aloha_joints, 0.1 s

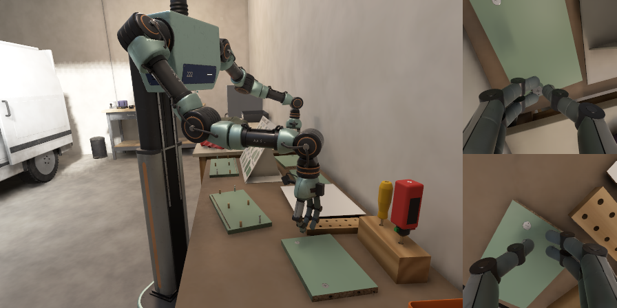R joints 29 -4 58 -3 -88 -68, 567 -201 67, -1 0 -100, 33 94 0, 14, tips 0 -16 145, 12 15 147, -12 15 147. L joints -10 62 64 72 -75 -14, 315 648 102, -7 -9 -99, -98 -19 9, 3, tips 0 12 146, 12 -8 147, -12 -9 147. Torso joints 819. Base. Camera 694 -893 458, -44 86 -25, 90 44 -4
[-0.167, 1.089, 1.123, 1.249, -1.317, -0.243, 0.02, 0.000, 0.012, 0.146, 0.012, -0.008, 0.147, -0.012, -0.009, 0.147, 0.512, -0.069, 1.021, -0.060, -1.538, -1.194, 0.11, 0.000, -0.016, 0.145, 0.012, 0.015, 0.147, -0.012, 0.015, 0.147, 0.819, 0.000, 0.000, 0.000]

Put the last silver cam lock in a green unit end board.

[-0.140, 1.046, 0.988, 1.210, -1.190, -0.217, 0.00, 0.000, 0.005, 0.143, 0.012, -0.003, 0.145, -0.012, -0.002, 0.144, 0.513, -0.068, 1.019, -0.060, -1.537, -1.194, 0.11, 0.000, -0.017, 0.146, 0.012, 0.014, 0.147, -0.012, 0.015, 0.147, 0.819, 0.000, 0.000, 0.000]
